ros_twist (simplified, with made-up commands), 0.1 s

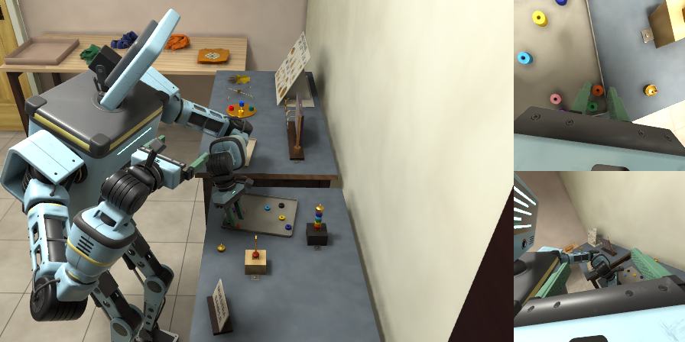R 411 -158 462, 5 100 -7, 99 -5 -14, 110. L 430 109 41, 31 -7 -95, -22 -98 0, 31. Base. Camera 900 -931 1014, -30 77 -56, 93 37 1

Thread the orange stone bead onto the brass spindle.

right_twist: {linear: {x: 0.000, y: 0.000, z: 0.000}, angular: {x: 0.00, y: 0.00, z: 0.00}}
right_gripper: {position: 0.110}
left_twist: {linear: {x: 0.012, y: -0.004, z: -0.041}, angular: {x: 0.00, y: 0.00, z: 0.00}}
left_gripper: {position: 0.000}
cmd_vel: {linear: {x: 0.000, y: 0.000}, angular: {z: 0.00}}
